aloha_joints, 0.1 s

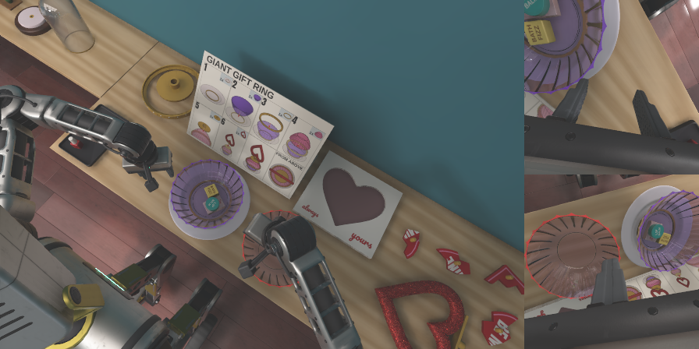R joints 104 62 -81 119 -65 92 -120, 355 -191 1032, -1 26 -97, -2 97 26, 0. L joints 92 47 -86 123 -86 93 -63, 358 151 930, 0 -1 -100, -66 75 -1, 60. Torso joints 357. Base. Camera 242 -219 1741, 33 15 -93, 56 -83 6
[1.605, 0.822, -1.509, 2.141, -1.504, 1.623, -1.098, 0.54, 1.818, 1.079, -1.412, 2.080, -1.142, 1.610, -2.087, 0.00, 0.357, 0.000, 0.000, 0.000]

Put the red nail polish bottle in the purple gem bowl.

[1.588, 1.019, -1.497, 2.214, -1.507, 1.634, -1.223, 0.54, 1.819, 1.079, -1.412, 2.079, -1.142, 1.611, -2.087, 0.00, 0.357, 0.000, 0.000, 0.000]
